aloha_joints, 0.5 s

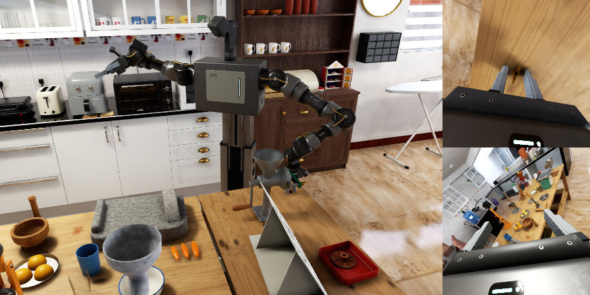R joints 72 112 -35 144 -58 -26 -17, 407 -540 614, 95 -24 -21, -31 -86 -41, 110. L joints 19 68 -70 123 -57 -43 -8, 221 390 17, 0 0 -100, 71 -70 0, 34. Torso joints 868. Base. Camera 1742 550 926, -86 -31 -41, -33 94 -1
[0.334, 1.182, -1.215, 2.141, -0.995, -0.748, -0.137, 0.31, 1.256, 1.946, -0.604, 2.506, -1.006, -0.453, -0.291, 1.00, 0.868, 0.000, 0.000, 0.000]

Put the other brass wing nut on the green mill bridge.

[0.327, 1.178, -1.216, 2.130, -0.979, -0.750, -0.152, 0.00, 1.256, 1.947, -0.604, 2.507, -1.006, -0.453, -0.291, 1.00, 0.868, 0.000, 0.000, 0.000]
